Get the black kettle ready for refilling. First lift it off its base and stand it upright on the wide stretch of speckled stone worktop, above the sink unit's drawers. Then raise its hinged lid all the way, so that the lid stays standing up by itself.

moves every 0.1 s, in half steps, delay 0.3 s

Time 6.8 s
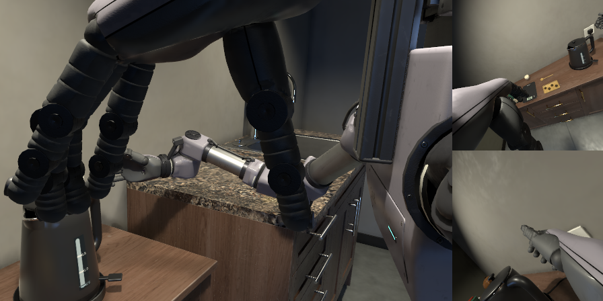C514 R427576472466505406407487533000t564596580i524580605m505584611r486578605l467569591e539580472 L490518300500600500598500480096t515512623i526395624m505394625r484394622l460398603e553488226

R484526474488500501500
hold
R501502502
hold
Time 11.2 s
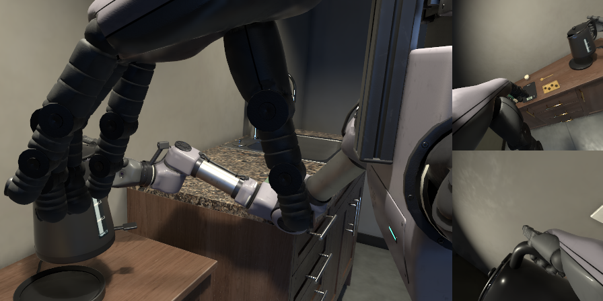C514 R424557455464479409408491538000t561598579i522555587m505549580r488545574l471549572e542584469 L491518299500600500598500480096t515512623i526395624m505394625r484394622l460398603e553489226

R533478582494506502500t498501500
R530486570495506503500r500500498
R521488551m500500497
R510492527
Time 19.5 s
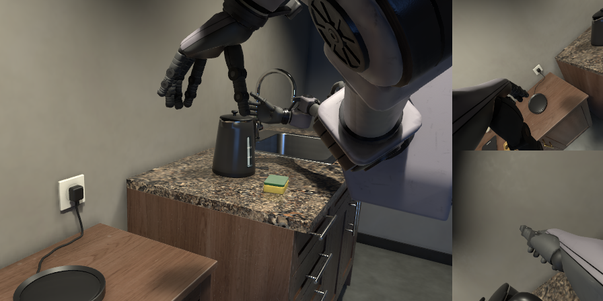C514 R523549618426501432433483572000t572585587i524585613m505586613r486576605l467567591e603554557 L491518401500600500583500444096t515512623i526395624m505394625r484394622l460398603e520489309

Rt454455504r501488477
Rt477478497i500501500m500506502r500496491
Rt490491497m500504501r500499496l500499495
Rt496497499r500500498l500499496
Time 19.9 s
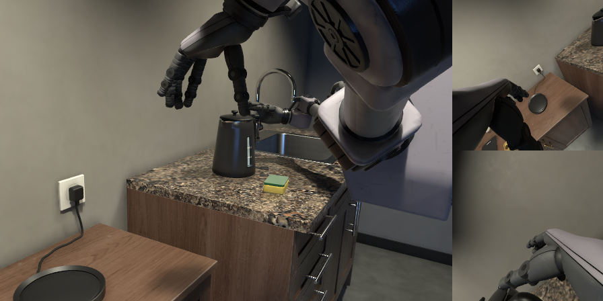C514 R523550618426501432433483572091t525497626i526603625m505602624r489541570l473539565e603554557 L491518401500600500583500444096t515512623i526395624m505394625r484394622l460398603e520489309

R499496498502500499500t498505501i500496501m500497500
R497486492511496495500t499509501i499492501m500494500
R494476487520494491500t500511501i499490501m500491500
R490466483525490487500t500511501i499490500m500490500
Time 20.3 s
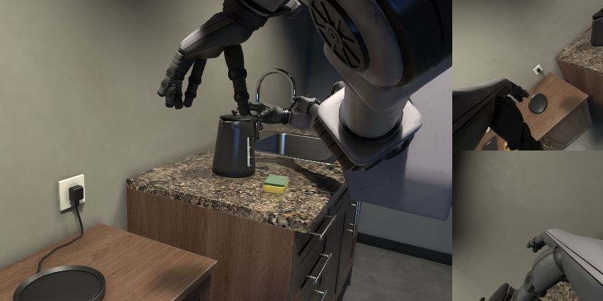C514 R522549618427501432433483572096t515489623i526604625m505606625r489540566l473538560e603554557 L491518401500600500583500444096t515512623i526395624m505394625r484394622l460398603e520489309

R488462476531488485500i499490500m500489500
R486464473533488484500i499490500m500489500
R485468472533488484500t500502498i499490500m500490500
R484472470533488484500t500505499i499490500m500490500
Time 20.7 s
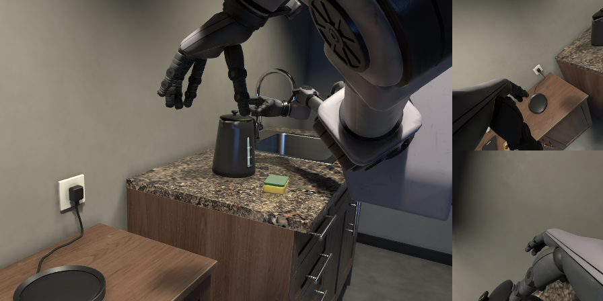C514 R521544614432520429427477564073t515504626i524590626m505593625r489540566l473537560e602551558 L491518401500600500583500444096t515512623i526395624m505394625r484394622l460398603e520489309

R483472468533488484500t500508500i499490500m500490500
R483478465533488484500t500510500i500495500m500495500
R482480464533488484500t500511500i500496500m500495500
R481484462531488485500t500501500i500497500m500498500
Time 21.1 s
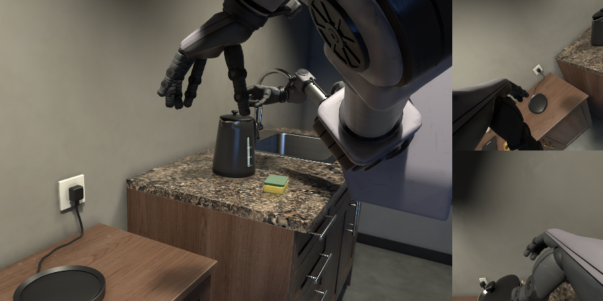C514 R518539608442544432419472551055t515509624i523577626m505579625r489540566l473537560e599549559 L491518401500600500583500444096t515512623i526395624m505394625r484394622l460398603e520489309

R480486461531488485500t500506499i500494499m500493499r500500498l500500498
R480490458533488484500t500501500i500500499m500498500r500499500l500501500
R478492455533488484500t500502500i500501500r500500501l500500501
R478496455531488485500t500501500i500503500r500500501l500500501
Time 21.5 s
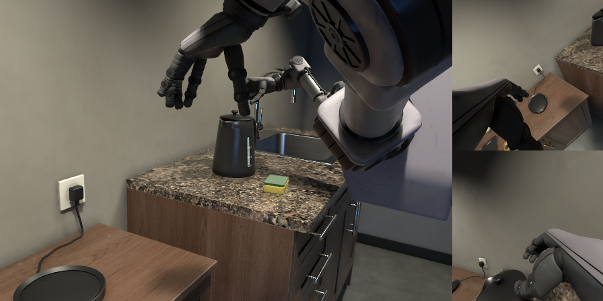C514 R514536600453566441412471537042t515516624i523572625m505574625r489540566l473537559e594549558 L491518401500600500583500444096t515512623i526395624m505394625r484394622l460398603e520489309

R477500453531488485500
R480502458528490485500
R485504464522492487500
R491502480513494494500
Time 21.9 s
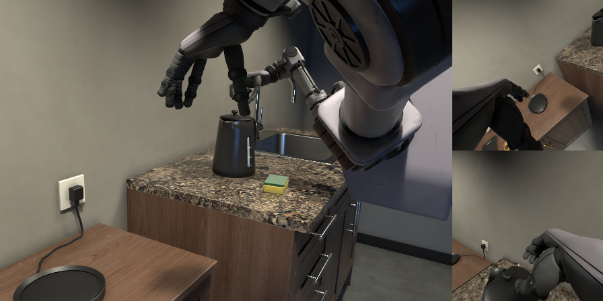C514 R510535591466583455406474523040t516519624i523573625m505573625r489540566l473538560e587551556 L491518401500600500583500444096t515512623i526395624m505394625r484394622l460398603e520489309

hold
R500498500500500500500
hold
R500500500
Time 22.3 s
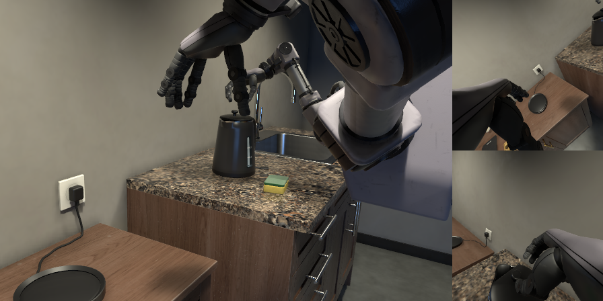C514 R508536587473589463404477516039t516519624i523574625m505573625r489540566l473538560e583553554 L491518401500600500583500444096t515512623i526395624m505394625r484394622l460398603e520489309

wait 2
R495522493500496500500t499501500i500499500
R491542487500492500500t500504499m500498499r500500499
R488542484t500501500i500500501m500498500r500501500
R491530487500498500500t500503500i500497500m500496500r500500501
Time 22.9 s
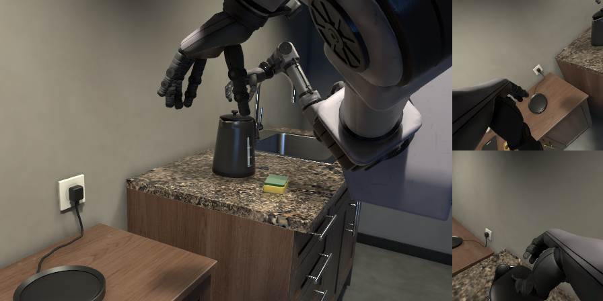C514 R508538587473589463404477516039t515520624i523574625m505573625r489540566l473538560e583554554 L491518401500600500583500444096t515512623i526395624m505394625r484394622l460398603e520489309

R494520492t500503500i500495500m500496500r500500501
R497514495t500503500i499495500m500495500
Rt500503500i500496500m500495500
Ri500495500m500496500
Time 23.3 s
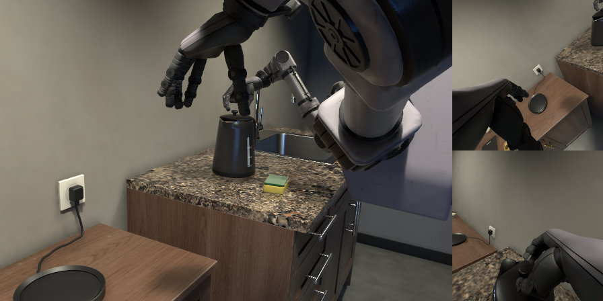C514 R506545584474589462403478513032t515523624i523570625m505569625r489540567l473538560e584558552 L491518401500600500583500444096t515512623i526395624m505394625r484394622l460398603e520489309

Rt499503500i500495500m500495500
Rt499503500i500495500m500495500
Rt499503500i500495500m500495500
Rt500503500i500495500m500501500
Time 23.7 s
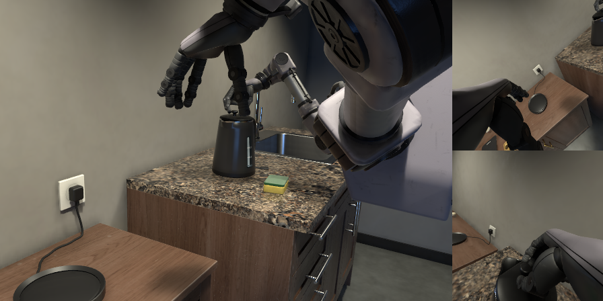C514 R506545583474589462403478513023t516526624i522564625m505563625r489540567l473538560e584559552 L491518401500600500583500444096t515512623i526395624m505394625r484394622l460398603e520489309

Rt500504501i500499500m500501500
R500500500498500501500t500504499i500497499m500496499r500500499
R502494503492500506500t501510497i499493497m500492497r500500497l500500498
R506484508485500510500t501516494i499490496m500490496
R510474515479500515500t501512497i499493498m500494498r500500497l500500497
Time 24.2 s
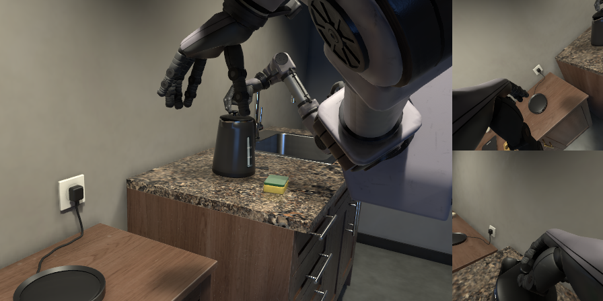C514 R506545584474589462403478513019t515529625i522562626m505562626r489540567l473538560e584559552 L491518401500600500583500444096t515512623i526395624m505394625r484394622l460398603e520489309

R514470520474500518500m500494498r500500497
R516472523472500520500t502514496i499493498r500500497l500500498
R518474526472500520500t502516495i499492497m500493497r500500497l500500498
R520478528471500518500r500500497l500500498
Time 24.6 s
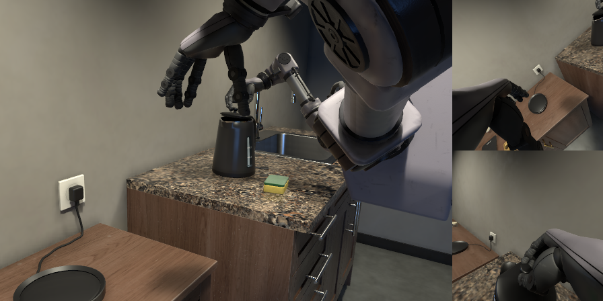C514 R507542585467581452406471516016t515529624i522560625m505560625r489540563l473538557e588556554 L491518401500600500583500444096t515512623i526395624m505394625r484394622l460398603e520489309

R521480529471500518500r500501497l500501498
R523484533472500520500l500501498
R524488534472500520500
R525492536473502517500r500501498l500501498
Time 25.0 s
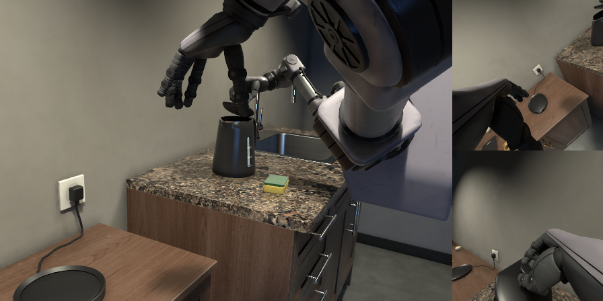C514 R510536589457564437410462523016t515529624i522560625m505560625r489540559l473538554e594552557 L491518401500600500583500444096t515512623i526395624m505394625r484394622l460398603e520489309

R525496536473500517500
R524502534474500518500
R522506531474500518500
R517508525479500512500
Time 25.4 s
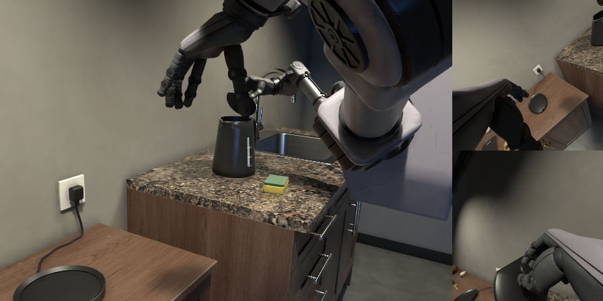C514 R514532596449544426416456531016t515529624i522560625m505560626r488542556l472539552e596549558 L491518401500600500583500444096t515512623i526395624m505394625r484394622l460398603e520489309

R512508516486500508500
hold
R501504502498500501500
hold
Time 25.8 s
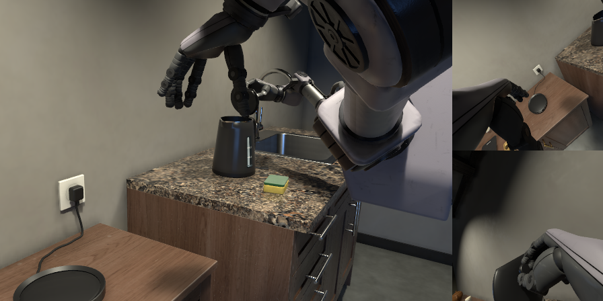C514 R518532602445524420421452539016t515529624i522560625m505559625r488542556l472539551e596547559 L491518401500600500583500444096t515512623i526395624m505394625r484394622l460398603e520489309

hold
Rt501509498i500495499m500496498r500501500
Rt500502500i500499500m500499500r500501500
Rt500499500i500501500m500501500r500499500
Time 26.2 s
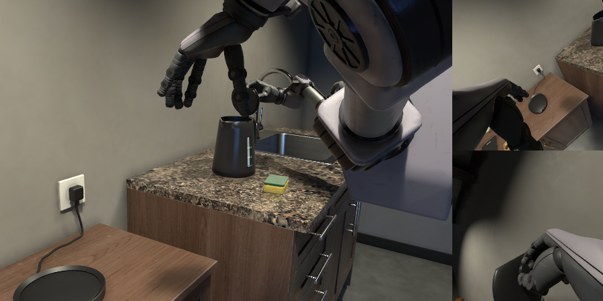C514 R519532602445522420422451540016t515529624i522560625m505559625r488542556l472539551e596547559 L491518401500600500583500444096t515512623i526395624m505394625r484394622l460398603e520489309

Rr500499500
Rt500499500m500501500
Rt500499500i500500499m500501500
Rt500496500i500503500m500504500
Ri500504500
Ri500504500
Rt500501500m500504500r500499504l500499503
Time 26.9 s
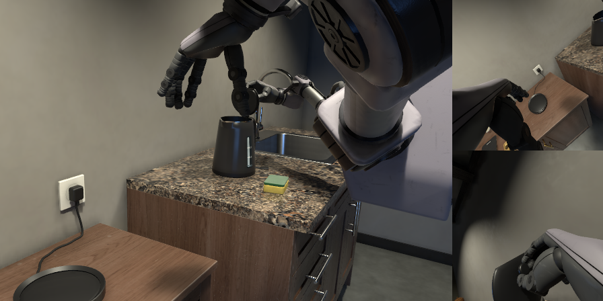C514 R519532602445522420422452540020t515527624i522563625m505562626r488542556l472539551e596547559 L491518401500600500583500444096t515512623i526395624m505394625r484394622l460398603e520489309

R505498507t500499500i500503500m500505500r500499505l500499504
R515494521t500496500i501506500m500507499r500499507l500498505
R527488535500504500500t500492500i501508500m500509499r500499506l500499505
R543484543500512500500t500493500i501508500m500508500
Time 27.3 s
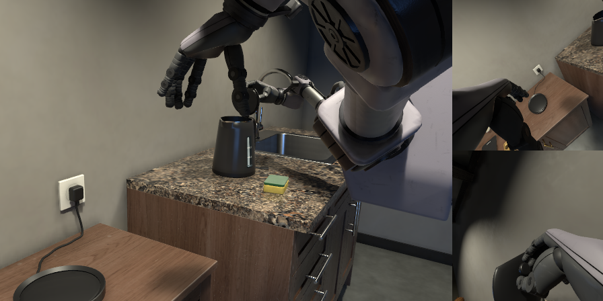C514 R519533602445522420422452540028t515525624i522567625m505567626r488541558l473539553e596547559 L491518401500600500583500444096t515512623i526395624m505394625r484394622l460398603e520489309

R558482545502520499500r500500502
R576478535500526500500t500498500r500500501l500500501
R579478518500526500500r500500501
R569484500500522500500
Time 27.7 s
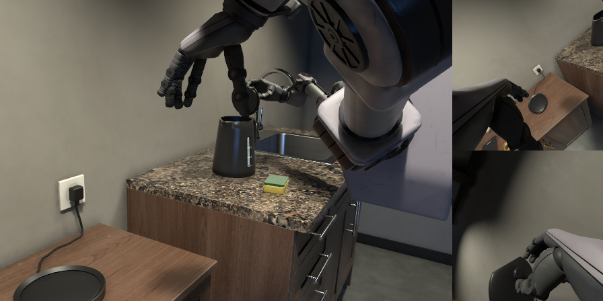C514 R526530610440522423425452545045t515517624i523576625m505577625r489540565l473538559e599541561 L491518401500600500583500444096t515512623i526395624m505394625r484394622l460398603e520489309

R547488494500514500500
R523494494
R506498498498502501500
R500500500
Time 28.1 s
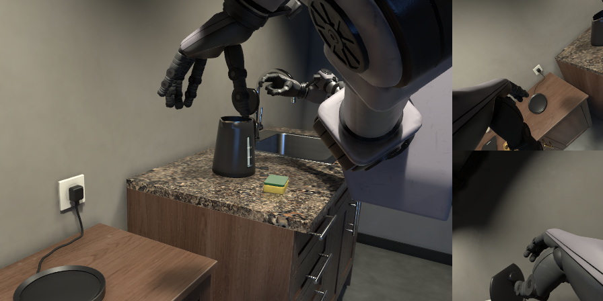C514 R540526613428523434433452556047t515516624i523578625m505578625r489540566l473537559e622545559 L491518401500600500583500444096t515512623i526395624m505394625r484394622l460398603e520489309

hold
hold
hold
hold
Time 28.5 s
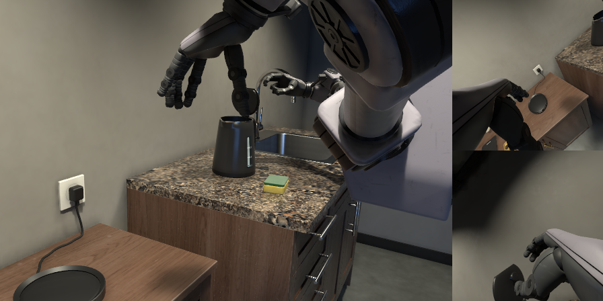C514 R542526613427523435434452558047t515516624i523578625m505578625r489540566l473537559e623545558 L491518401500600500583500444096t515512623i526395624m505394625r484394622l460398603e520489309

hold
hold
hold
hold
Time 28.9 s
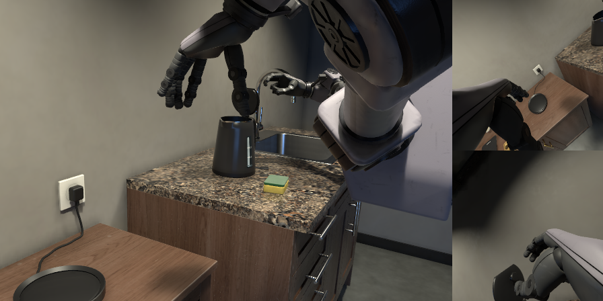C514 R542525613427523435434452558047t515516624i523578625m505578625r489540566l473537559e623545558 L491518401500600500583500444096t515512623i526395624m505394625r484394622l460398603e520489309

hold
hold
hold
hold
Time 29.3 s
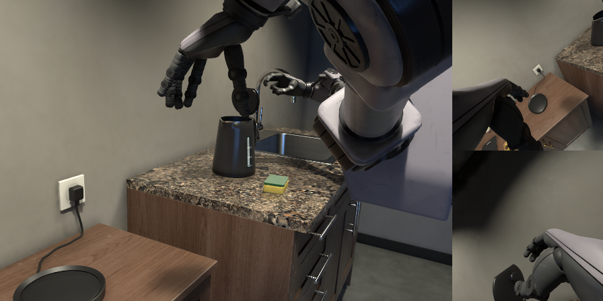C514 R542525613427523435434452558047t515516624i523578625m505578625r489540566l473537559e623545558 L491518401500600500583500444096t515512623i526395624m505394625r484394622l460398603e520489309

done
